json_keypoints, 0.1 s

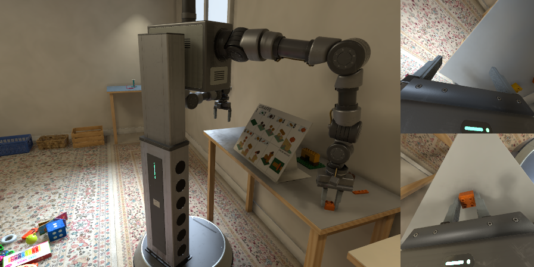R 102 -662 20, 0 0 -100, -39 92 0, 33. L 589 194 88, 0 0 -100, 0 -100 0, 110. Base. Camera -809 -823 551, 71 62 -32, 66 -75 1
{"right": {"points": [101.5, -662.4, 139.6, 111.9, -686.8, 19.6, 91.2, -638.1, 19.6]}, "left": {"points": [589.4, 194.1, 208.5, 589.3, 129.2, 88.4, 589.3, 259.2, 88.5]}, "base": [0.0, 0.0, 0.000]}

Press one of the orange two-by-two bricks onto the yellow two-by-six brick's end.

{"right": {"points": [100.7, -662.3, 139.7, 104.6, -671.7, 19.7, 96.8, -653.3, 19.7]}, "left": {"points": [589.4, 194.3, 208.4, 589.3, 129.4, 88.4, 589.3, 259.4, 88.5]}}
